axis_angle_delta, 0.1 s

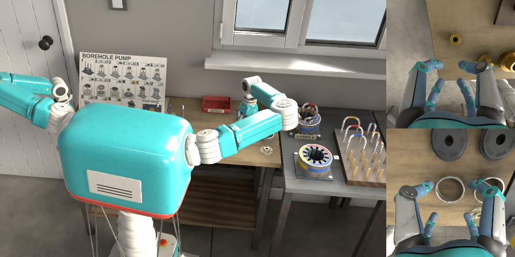R 513 -359 72, 1 1 -100, -58 -82 -1, 86, tips 0 -49 123, 49 0 123, 0 50 123, -49 0 123. L 287 418 60, -1 0 -100, 79 -62 0, 42, tips 0 28 123, 27 0 123, 0 -28 123, -27 0 123. Camera -933 -469 1247, 74 18 -65, 25 -97 2

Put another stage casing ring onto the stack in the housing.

right position: 0.0 0.1 -1.0; gripper: 8.6; thumb: 0.0 0.0 0.0; index: 0.1 0.0 0.0; middle: 0.0 0.1 0.0; ring: 0.0 0.0 0.0
left position: 0.0 0.0 0.0; gripper: 4.2; thumb: 0.0 0.0 -0.1; index: 0.0 0.0 0.0; middle: 0.0 0.0 0.0; ring: 0.0 0.0 0.0
